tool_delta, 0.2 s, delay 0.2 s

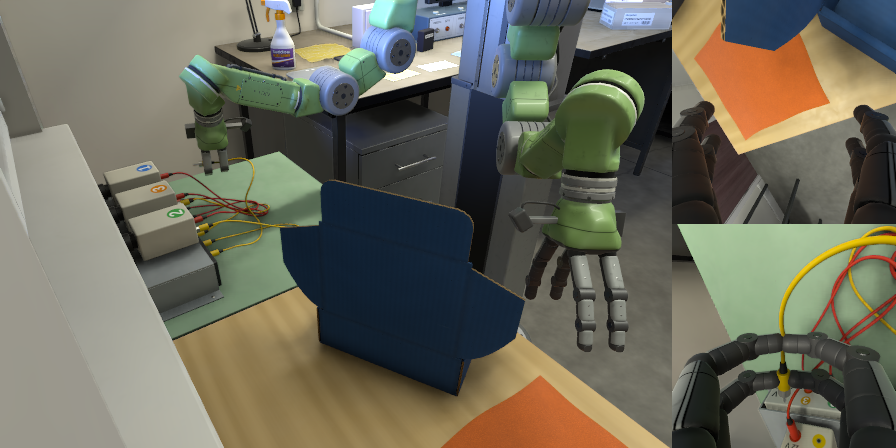R -304 518 1042, -14 93 34, 26 37 -89, 0, tips 19 -6 130, 18 5 129, -18 10 128, -18 -11 128. L 290 444 451, -4 94 -34, -3 34 94, 126, tips 18 74 147, 18 -74 147, -18 -74 147, -18 74 147. Base. Camera 619, -1 55 83, 100 2 0

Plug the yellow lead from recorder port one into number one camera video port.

R438524505506493470500t500517485i500474476m500475480r500526482 L499500500500500500500 B500500500
